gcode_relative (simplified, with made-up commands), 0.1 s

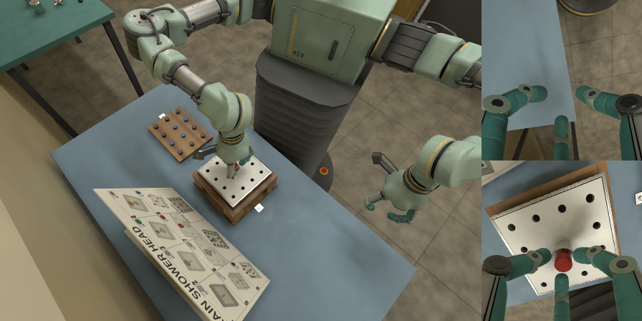R 458 -47 146, 0 0 -100, -90 -43 0, 31, tips 0 -23 146, 21 12 146, -20 12 147. L 371 345 169, 0 0 -100, -100 -7 0, 39, tips 0 27 146, 24 -14 147, -24 -14 147. Base. Camera 744 160 818, -40 -26 -88, -52 85 -1

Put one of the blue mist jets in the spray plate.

T1 G91 G1 X0.2 Y0.3 Z3.5 A0.0 B0.0 C0.0 S31.7
T2 G91 G1 X0.0 Y0.0 Z0.0 A0.0 B0.0 C0.0 S39.9
